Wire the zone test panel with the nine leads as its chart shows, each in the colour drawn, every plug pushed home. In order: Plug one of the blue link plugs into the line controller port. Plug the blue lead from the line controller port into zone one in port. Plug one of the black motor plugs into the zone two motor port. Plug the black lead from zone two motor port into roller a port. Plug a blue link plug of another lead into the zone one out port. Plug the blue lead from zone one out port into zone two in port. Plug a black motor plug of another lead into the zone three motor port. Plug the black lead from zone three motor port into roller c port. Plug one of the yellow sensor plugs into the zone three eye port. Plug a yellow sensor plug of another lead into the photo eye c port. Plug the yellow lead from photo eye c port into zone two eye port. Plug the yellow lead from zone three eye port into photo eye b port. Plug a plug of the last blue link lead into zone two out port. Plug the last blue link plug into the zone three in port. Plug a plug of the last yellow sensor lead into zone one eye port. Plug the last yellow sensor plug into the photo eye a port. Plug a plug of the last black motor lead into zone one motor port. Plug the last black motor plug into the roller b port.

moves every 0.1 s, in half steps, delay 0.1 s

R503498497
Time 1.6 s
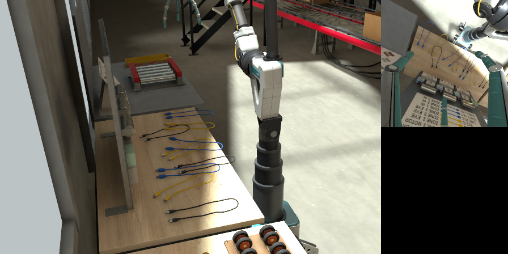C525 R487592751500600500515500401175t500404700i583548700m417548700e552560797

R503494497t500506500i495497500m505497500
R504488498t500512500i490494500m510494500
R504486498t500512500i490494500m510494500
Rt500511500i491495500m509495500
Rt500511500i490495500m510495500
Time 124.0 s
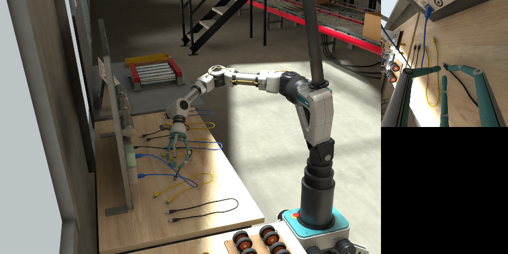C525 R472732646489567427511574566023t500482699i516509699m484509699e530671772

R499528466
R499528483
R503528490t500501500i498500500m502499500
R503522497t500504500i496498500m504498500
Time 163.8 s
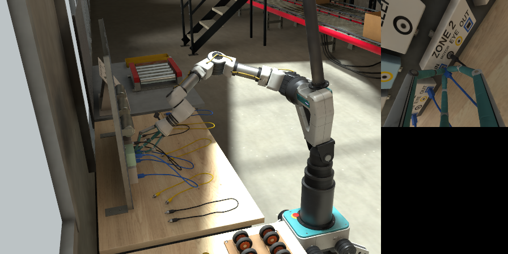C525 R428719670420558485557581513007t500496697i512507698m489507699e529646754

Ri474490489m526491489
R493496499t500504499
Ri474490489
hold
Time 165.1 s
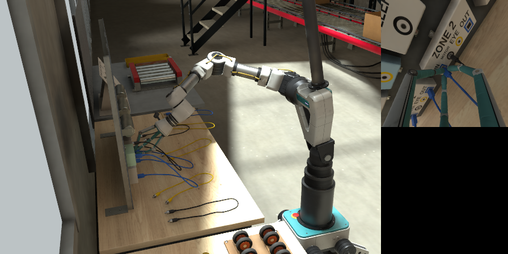C525 R428719670420558485556582513012t500493697i515507699m487507699e529646754

Rt500496500m497503500
Rt500495501m498501500
R504498498t500494501
R512502502499500507500t500494501i499499500
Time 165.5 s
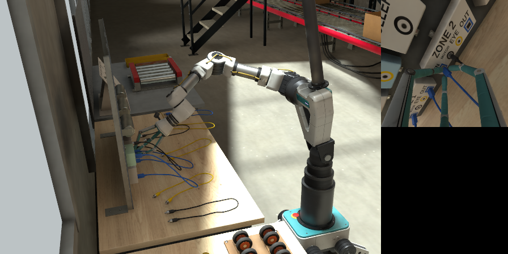C525 R428719670420558485556582513021t500487698i517510699m484509699e529646754

R519506505496500517500t500496501
R529514508492498527500t500498501i499500501
R534516510490498534500e499532530
R535516507490496534500e499536529
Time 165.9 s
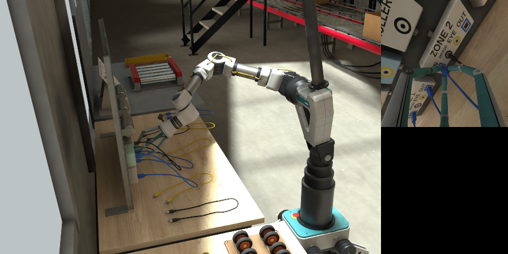C525 R431721672414547482546588511023t500482699i515508699m484509699e529649758

R530510505491496530500
R522506502493498520500
hold
Ri501502500
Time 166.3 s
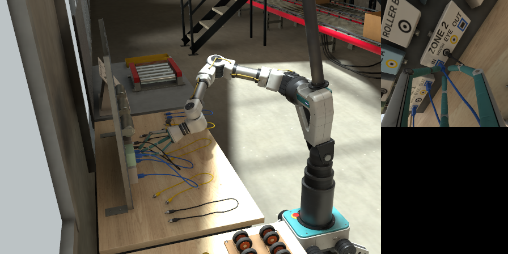C525 R434722672408534479534594507023t500482699i515508699m484509699e529653762

hold
hold
R504494498
R506494500t500502500i498500500m502499500
Rt500504500i496498500m504498500
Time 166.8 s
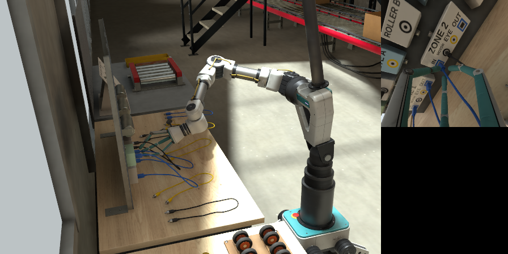C525 R435721672408534479533594507022t500483699i515509699m485509699e529653762

Rt500504500
Rt500504500i496498500m504498500
R502496499t500504500i496498500m504498500
Rt500504500i496498500m504498500
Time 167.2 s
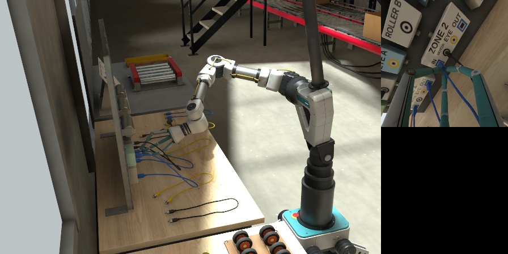C525 R435721672408534479533594507010t500488699i510506699m490506699e529653762

Rt500504500i497497500m504498500
Rt500504500i497497500m504498500
Rt500504500i496498500m504497500
Rt500505500i496498500m504497500
Rt500499500i495497500m505497500
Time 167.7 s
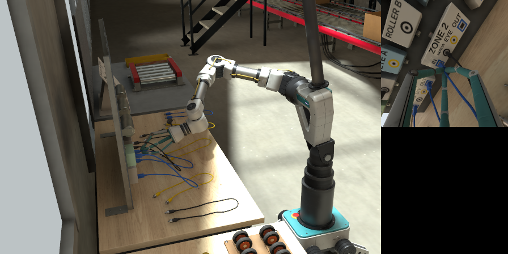C525 R435721672408534479533594507003t500493700i507504701m493505701e529653762

Ri494497499m506496499
Rt500499499i493496499m502498499
Rt500507498i492496496m508496496
Rt500512496i486493493m515492493
Ri487493494m515493494
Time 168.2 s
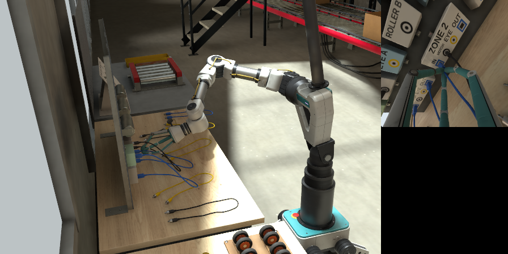C525 R435721673408534479533594507002t500493699i506503700m492504700e529653762

Rt500508497i489494495m512493495
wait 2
R497496497
hold
R494496496
R491496495
R487494495t500507498
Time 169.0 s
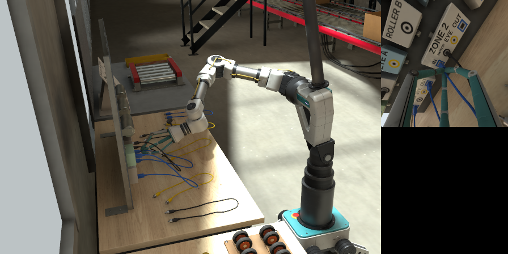C525 R435721672408534479533594507002t500494699i506504700m492505700e529653762

R481494495
R474494495
R470494495
R466494497
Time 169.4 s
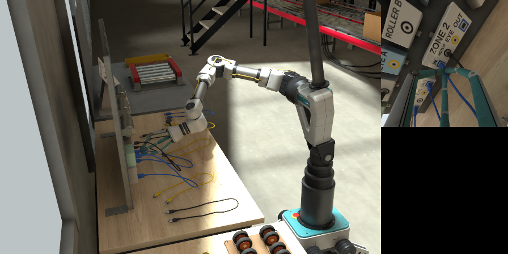C525 R434721672409535479534594507002t500496698i506506699m492506699e529653761

R464492495e496498484
Re496498484
R474496495t500505499i488491496m513490496
Rt500505499i487490495m515488495
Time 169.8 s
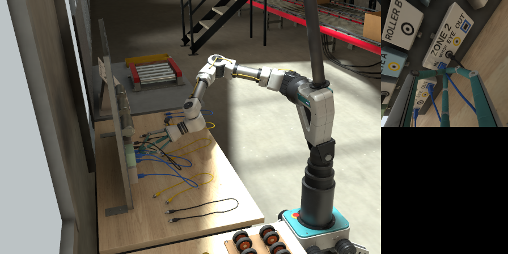C525 R432720672409535479534594507001t500498697i506506700m492508699e529652760

Rt500506498i485489494m516487494
Rt500506498i483489493m518486493
Rt500507498i482488493m519485493
Rt500508498i481489492m520484492
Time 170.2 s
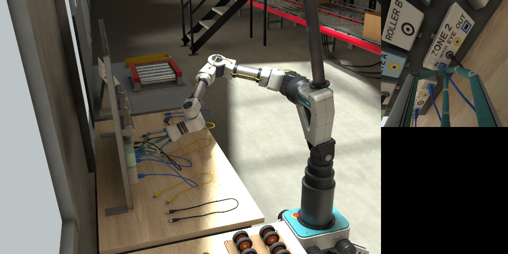C525 R432720672409535479534594507000t500500697i506503700m492509699e529652760

Rt500509497i479488491m522483491
R483500496t500507497i481490491m520484492
R493500499t500498500i491495495m510490496
R504498500t500487502i504503498m497497499
R516498502t500483503i509507500m491501500
R528490506t500485503i510509502m491502501
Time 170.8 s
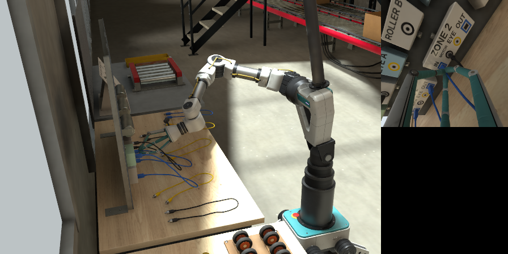C525 R432720672408535479534594507007t500491698i508503698m491507699e529653761

R542482507t500494501i509507502
R547472509i506504501
R556468510501498497500m501500500e517476532
R573460514502494495500i499499500m501500500e526466541
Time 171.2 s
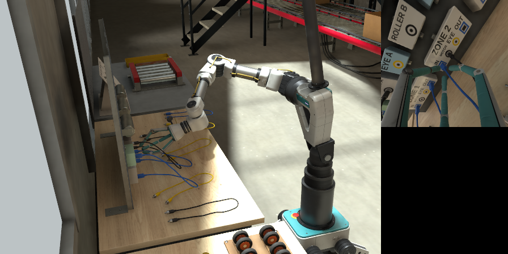C525 R437718673408534479533594507027t500481699i519511700m484509700e530651765

R594454520505492491500i497498500e535454555
R609450524504490490500e544454564
R617448528505490487500e550456570
R615452539505488487500e560458579
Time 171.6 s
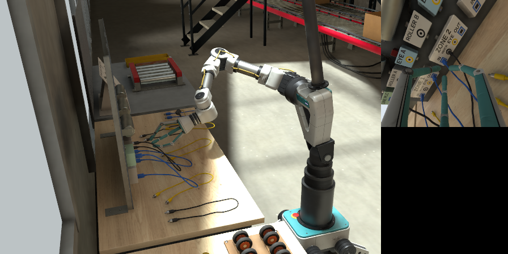C525 R452710677411539476537592511024t500481699i516510700m484509700e537643774

R602460560507486484500
R575478582508486482500
R530500600508486482500
R491522610507486484500
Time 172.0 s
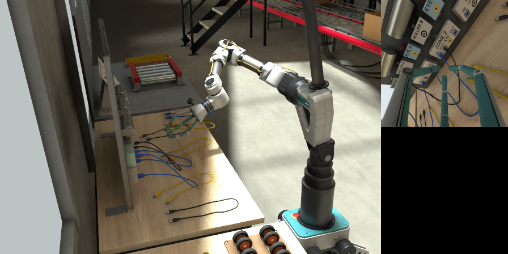C525 R468706687417547471544588517024t500481699i516510700m484509700e550640792

R462536613505488487500e569568599
R450542611504488488500e562580587
R444544611504490488500e552578569
R443544610504490490500e545574557
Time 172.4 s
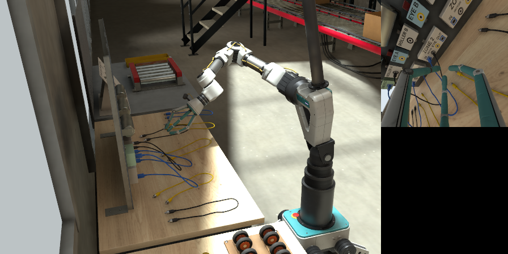C525 R463712705423555467550584523024t500481699i516510700m484509700e560651807

R441544610504490490500e540562544
R441542610504488490500
R441542610504488490500
R443542608505490491500
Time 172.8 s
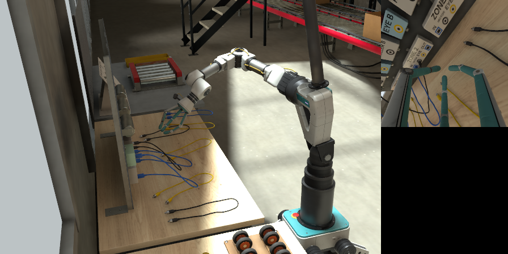C525 R453720723429561464554579528024t500481699i516510700m484509700e566660813

R445542604505490491500
R454536592505492491500
R464526571504492494500
R478514541
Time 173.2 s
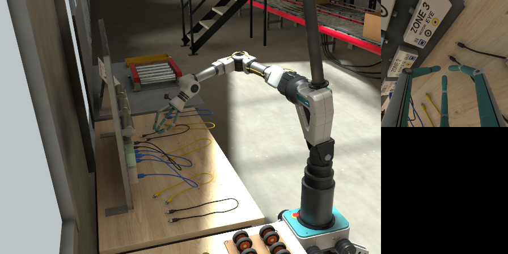C525 R444728740435566462557575533024t500481699i516510700m484509700e567665814

R490504519
hold
hold
hold
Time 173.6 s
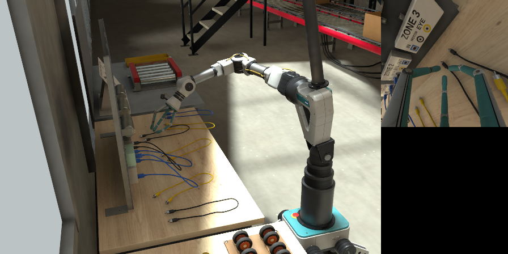C525 R442729745436567461557575535024t500481699i516510700m484509700e567666814

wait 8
R505496496
hold
hold
hold
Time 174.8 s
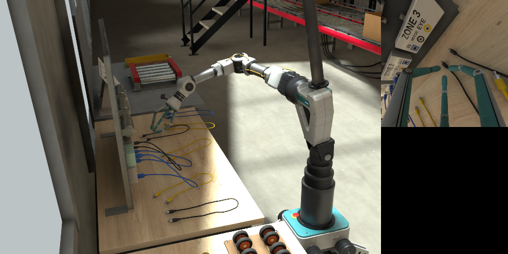C525 R442729744436567461557575535024t500481699i516510700m484509700e567666814

R487506488
R471514477
R457524468501502497500
R454530467
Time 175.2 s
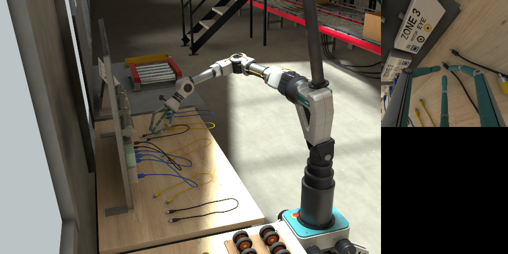C525 R438732742436567461557574535024t500481699i516510700m484509700e562666811

R463528474e456504466
R477530481e468506474
R489530489
R495526493t500502500i497498500m503498500
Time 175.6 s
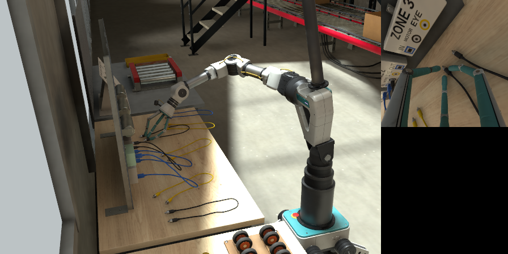C525 R433737738437568462558574534024t500481699i516510700m484509700e556666806

R502520495t500505500i495497500m505497500
R504512498i495498500
Rt500505500i495499500m505499500
R504506500t500505500i499503500m500502500
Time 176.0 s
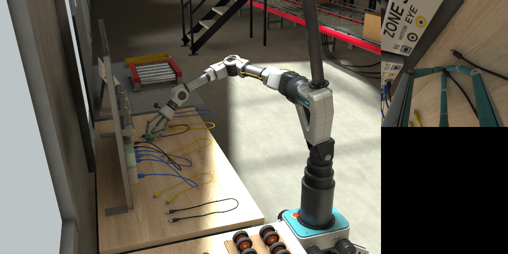C525 R432739738436567462558574534013t500487699i512504699m488504699e556667806

R504506498t500501500i498502500m502502500
Rt500503498i492499498m507499498
Rt500508497i487496496m513496496
Rt500511496i484495494m516494494
Rm516495495
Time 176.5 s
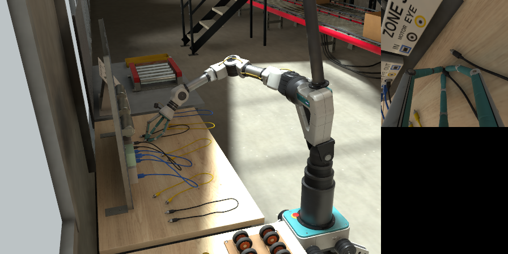C525 R432740738436567462558574534010t500488699i511503699m489503699e556667806

hold
Rt500509497
hold
R506494500
R506478500
R506458498500506500500
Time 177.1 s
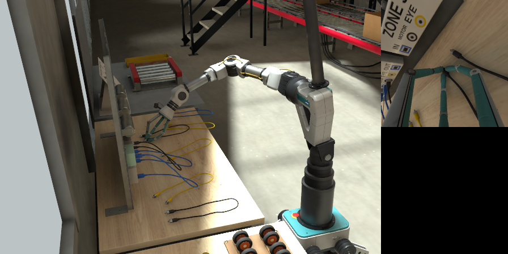C525 R432739738436567462558574534009t500490698i511503699m489503699e556667806

R507438495499514503500t500507498i484495494m517494493
R499426492498524505500e504466498
R490424491499532507500e494466490
R471426488499538507500t500505498e479468476
